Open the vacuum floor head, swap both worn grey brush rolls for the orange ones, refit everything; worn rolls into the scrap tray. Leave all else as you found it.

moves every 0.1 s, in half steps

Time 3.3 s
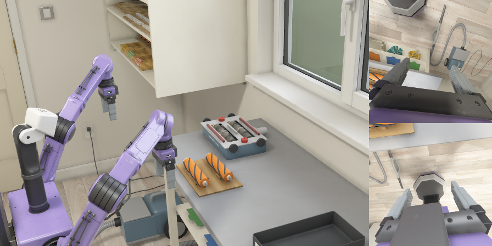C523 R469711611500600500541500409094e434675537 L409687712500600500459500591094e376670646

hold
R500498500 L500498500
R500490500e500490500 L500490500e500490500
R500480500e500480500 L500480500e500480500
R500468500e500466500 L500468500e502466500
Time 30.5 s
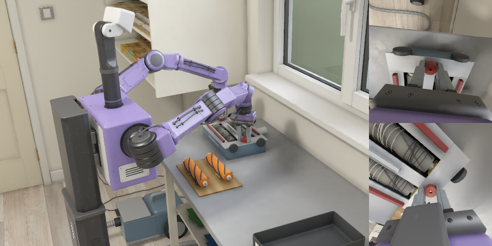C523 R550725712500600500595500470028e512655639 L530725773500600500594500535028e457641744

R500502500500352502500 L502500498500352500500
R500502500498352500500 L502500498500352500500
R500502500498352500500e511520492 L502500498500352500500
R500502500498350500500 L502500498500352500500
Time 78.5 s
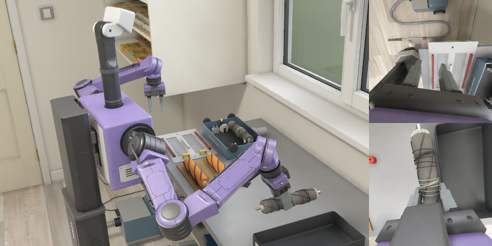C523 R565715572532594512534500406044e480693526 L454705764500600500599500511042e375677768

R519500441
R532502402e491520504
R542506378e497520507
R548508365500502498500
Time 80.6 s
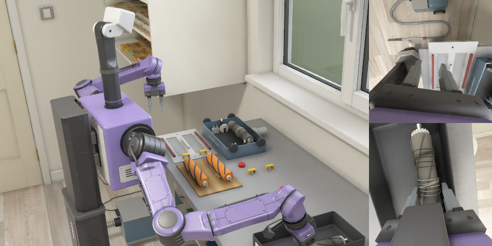C523 R577737537532594511533499406052e477699528 L454705764500600500599500511042e375677769

R498436502
R494402513e513470491
R486386531500496500500e513468491
R470402567500480500500e505480495
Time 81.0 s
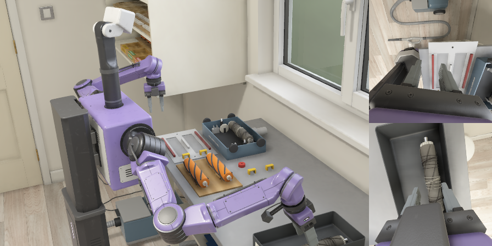C523 R576722540533594511534499406052e478696526 L454705764500600500599500511042e375677769

R454430600500464500500e497492496
R440466625500452502500e489502498
R434486637500450502500e489506498
R433496641500450502500e494504499
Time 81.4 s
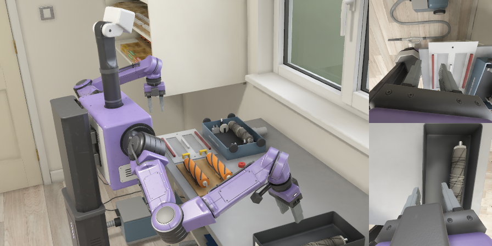C523 R567715559529594518556499417052e477695526 L454705764500600500599500511042e375677768

R432500643502452502500e500500500
R432502643502452502500e504496499
R429502642502452502500e514486499
R431502641500452502500e524478499
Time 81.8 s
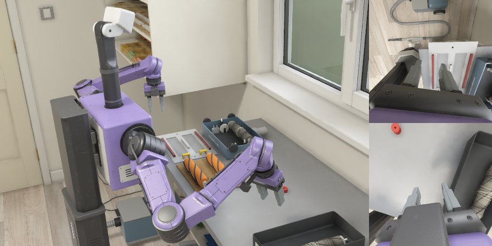C523 R557715579524594525573499432052e477694526 L454705764500600500599500511042e375677769

R429502642500452502500e535468500
R429500642500450500500e545460504
R429500640502450500500
R427500640502446500500
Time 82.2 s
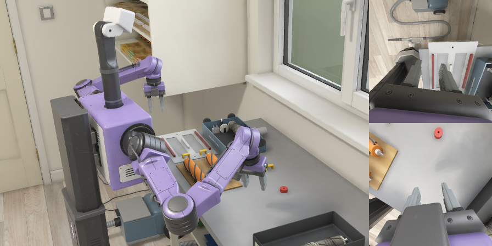C523 R545715605515594530590499457052e484688526 L454705764500600500599500511042e375677769

R425500639502444502500
R420500635502440502500
R417500632502440502500
R415500628502446502500
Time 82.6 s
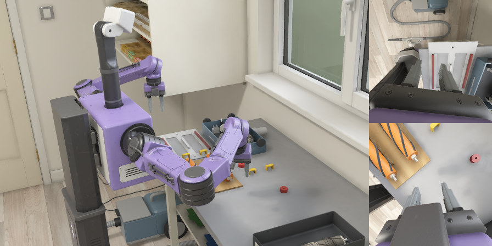C523 R534715624506594533599499484052e496668530 L454705764500600500599500511042e375677768

R410502625502454502500
R400502619502460500500
R391502610502462500508e558400601
R380500596502460500500e549424599
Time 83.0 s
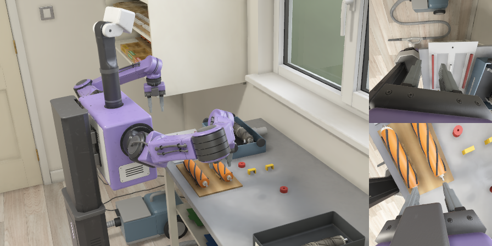C523 R516716646497594533599499512060e508645545 L454706764500600500599500511042e375677769

R377502580502460502500
R393512559502464502500
R420522540502474502500
R453522521502484502500
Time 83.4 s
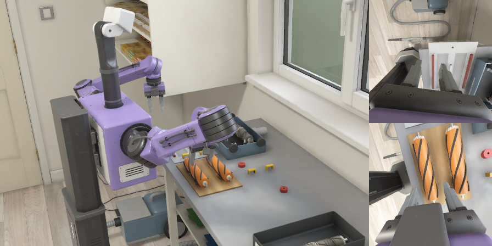C523 R501717655491594532596499529060e514636559 L454706764500600500599500511042e375677769

hold
hold
hold
hold
hold
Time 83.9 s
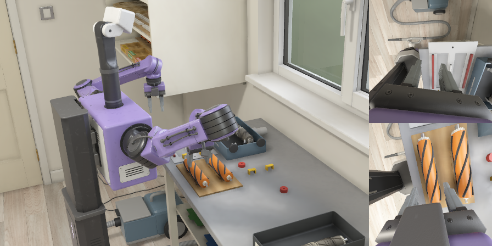C523 R498719656489594532595500532060e515636561 L454705764500600500599500511042e375677769

R497522517500498500500
R494546532
R493570536500496500500
R495580527e535518565
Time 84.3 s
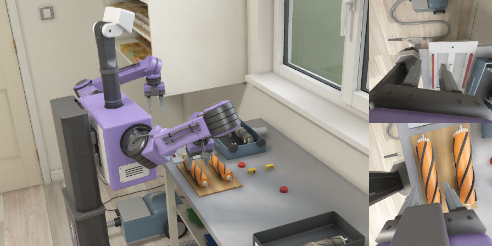C523 R498724660489594532594500533060e518635568 L454705764500600500599500511042e375677768

R499572515
R498558502
R500534498
hold
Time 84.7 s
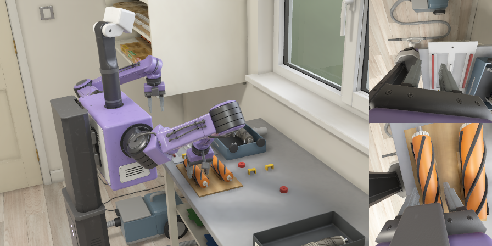C523 R497735661489594532594500534060e522639575 L454705764500600500599500511042e375677769

hold
hold
R500500500500500500470
hold
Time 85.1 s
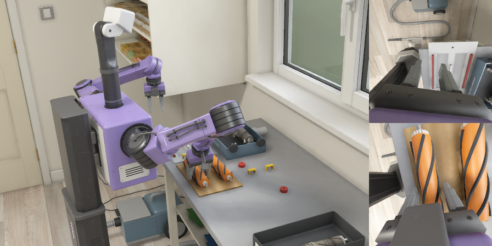C523 R497735661489594532594500534058e522639575 L454705764500600500599500511042e375677769

hold
hold
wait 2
R500472500
R504440501
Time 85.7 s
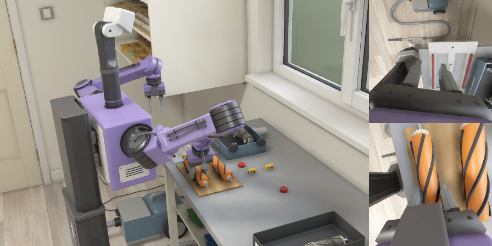C523 R497735661489594532594500534044e522639575 L454706764500600500599500511042e375677768

R518404509500502500500e476476458
R538388517500504500500
R573406531500508502500
R604434543500512502500
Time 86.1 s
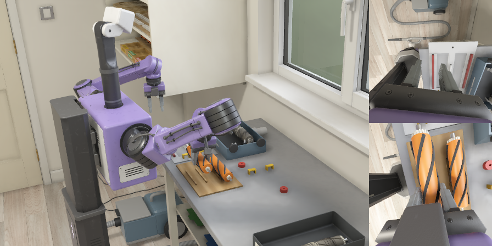C523 R503719663490594532595500532044e518635569 L454705764500600500599500511042e375677769

R626468553500516502500
R635486558500518500500e523514545
R638496559500518498500e527520554
R637498557502518498500
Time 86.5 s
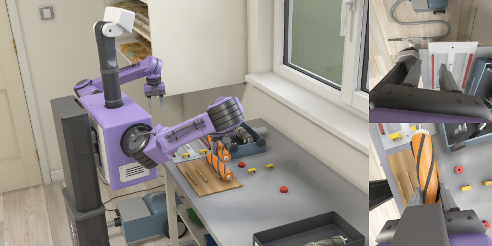C523 R521715671491594533597501524044e521636575 L454705764500600500599500511042e375677768

R637500557502516498500
R633500556502516498500
R615500549502514498500
R589500538502512498500
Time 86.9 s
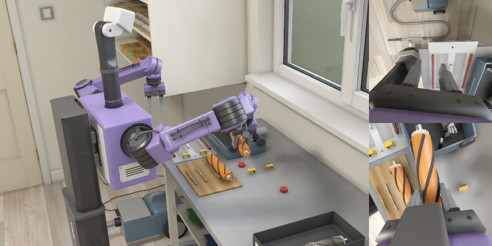C523 R545715681494594533599501515044e524640586 L454705764500600500599500511042e375677768

R555500522
Re505512513
hold
hold
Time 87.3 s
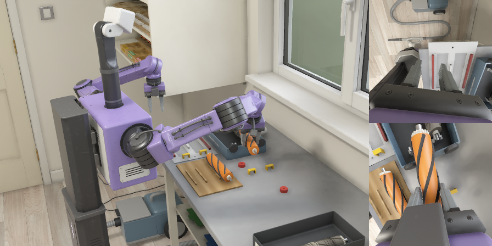C523 R552715684496594534599500512044e525642590 L454706764500600500599500511042e375677769

hold
hold
B500500505
B500500519
R498500502 L498500500 B500500539
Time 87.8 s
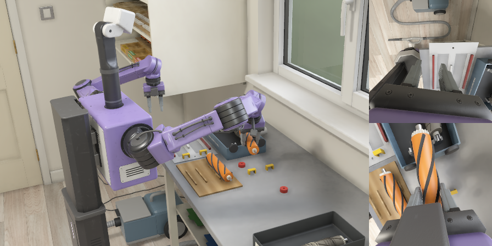C523 R552715685496594534599500512044e526642591 L454705764500600500599500512042e373677768

B500500555
B500500561
L496500501 B500500556
R500498500 B500500543
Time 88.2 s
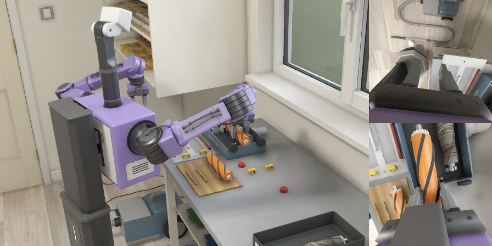C523 R542715707491594533596500528044e532642609 L432706769500600500596500528042e353677760

B500500522
R503498495 L504498497
hold
hold
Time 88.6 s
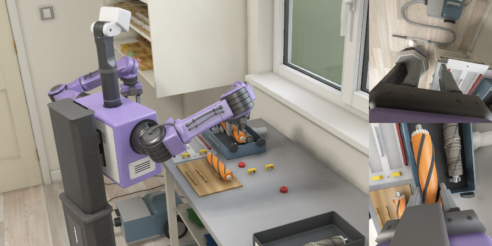C523 R539715712489594532595500532044e533642614 L427705769500600500595500532042e349677757

hold
hold
R489500527
R480502557
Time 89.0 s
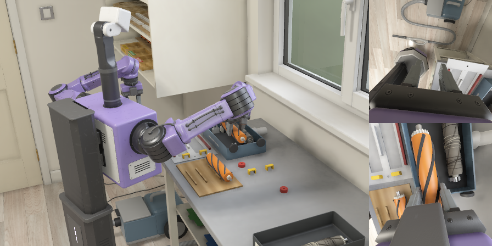C523 R539715712489594532595500532044e533642614 L428705769500600500595500531042e349677757

R470502587
R465506602
R464520600
R470536587
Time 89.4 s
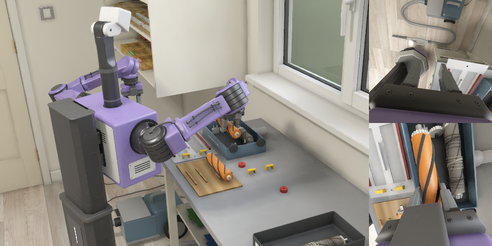C523 R535716725489594532595500532044e529644629 L428705769500600500595500531042e349677757

R481552559e485540562
R490560531e496540533
R496550511
R498534502
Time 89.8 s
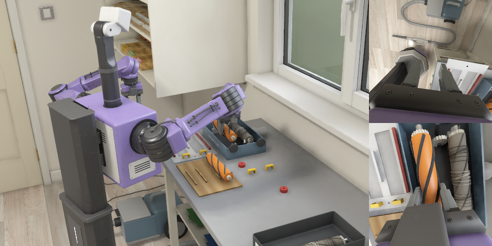C523 R532725735489594532595500532044e528650637 L428706769500600500595500531042e349677757

R498516502
R499508504
R499508504
R500510502
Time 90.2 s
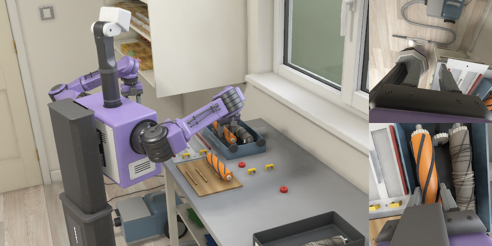C523 R531727735489594532595500532044e527651638 L428705769500600500595500531042e349677757

R501512496
R503510493
R502510491
R501512496
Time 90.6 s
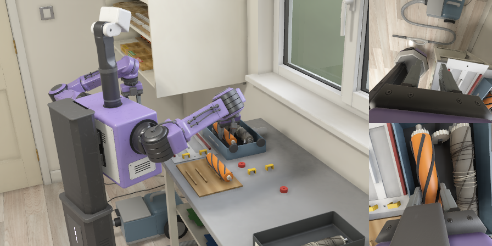C523 R532729735489594533595500532044e528652637 L428705769500600500595500531042e349677757

R500512498
R500514498
R498508502
R497504505
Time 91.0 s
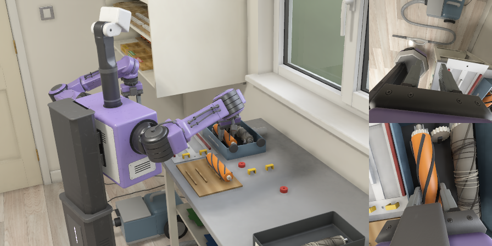C523 R532732735489594533595500531044e528653638 L428705769500600500595500531042e349677757

R497500507500500500500
hold
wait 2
R500500500
hold
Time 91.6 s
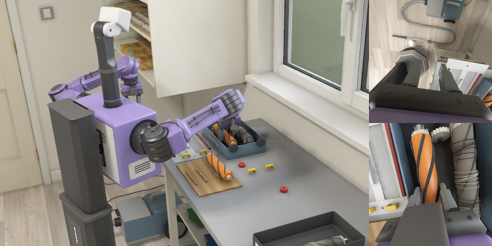C523 R532732735489594532595500531044e527653638 L428705769500600500595500531042e349677757

hold
hold
R500500502500500500512
hold
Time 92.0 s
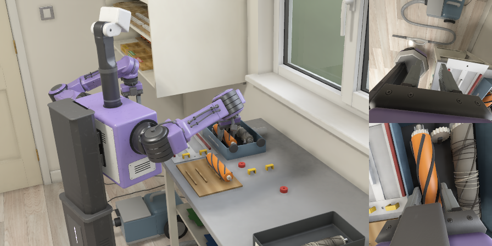C523 R532731735489594533595500531056e527653638 L428705769500600500595500531042e349677757

hold
hold
R500498498
R498478500
R498452502
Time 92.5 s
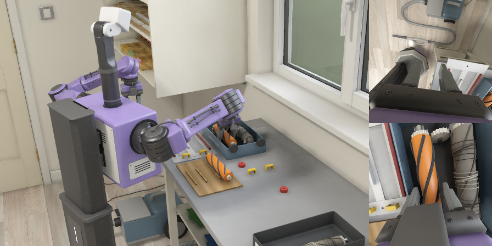C523 R532731735489594532595500531056e527653638 L428705769500600500595500531042e349677757

R511422506
R529406511
R561420519
R589450528500500500504
